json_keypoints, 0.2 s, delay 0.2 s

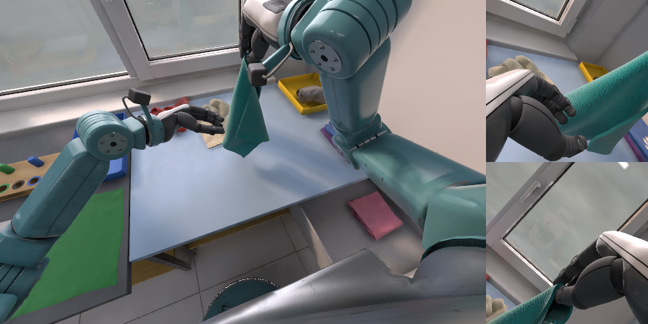R 556 -164 1042, 58 4 -82, 81 6 58, 0, tips 14 37 126, 21 53 126, 3 50 126. L 528 -80 905, -28 -89 -36, -95 20 24, 28, tips 15 -25 125, 21 -68 125, 4 -68 125. Base. Head -20 54. Camera 203 -25 1204, 55 -20 -81, -34 -94 0
{"right": {"points": [486.7, -169.1, 1139.8, 547.7, -165.1, 1036.1, 564.0, -163.9, 1047.7], "thumb": [13.6, 37.5, 125.6], "index": [21.0, 52.5, 126.1], "middle": [3.2, 50.4, 126.4]}, "left": {"points": [561.3, 27.3, 948.1, 504.6, -74.6, 911.0, 550.4, -84.4, 899.2], "thumb": [15.0, -25.1, 124.5], "index": [21.3, -68.4, 125.3], "middle": [3.9, -68.3, 125.3]}, "base": [0.0, 0.0, 0.000], "head": [-0.351, 0.951]}

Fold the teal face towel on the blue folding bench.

{"right": {"points": [486.6, -169.3, 1140.1, 547.6, -165.3, 1036.4, 563.9, -164.1, 1047.9], "thumb": [16.4, 55.6, 119.0], "index": [19.9, 40.6, 121.3], "middle": [4.7, 44.4, 122.6]}, "left": {"points": [558.6, 22.9, 946.7, 502.0, -79.0, 909.4, 547.7, -88.7, 897.8], "thumb": [15.2, -25.0, 124.5], "middle": [3.9, -68.4, 125.3]}}
